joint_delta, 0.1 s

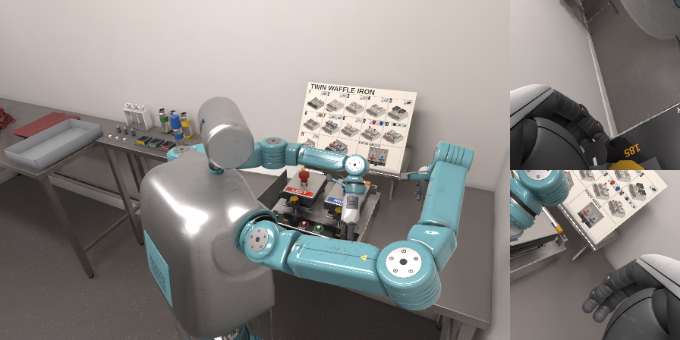R joints 139 70 -109 97 114 -71 -13, 492 -342 292, 0 0 -100, 77 64 0, 34, tips 15 22 125, 23 71 126, 6 71 125. L joints 93 -16 -86 48 119 -81 -77, 408 -167 99, -1 0 -100, 75 66 0, 21, tips 20 -29 123, 24 -63 125, 6 -66 124. Torso joints 282. Base. Camera -252 -741 909, 43 72 -54, 82 -56 -9

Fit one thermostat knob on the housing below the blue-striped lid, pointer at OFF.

R499500499498500501498501t500500500m500500500 L499497500492498501496485t499467485i498516494m499517492 B500500500
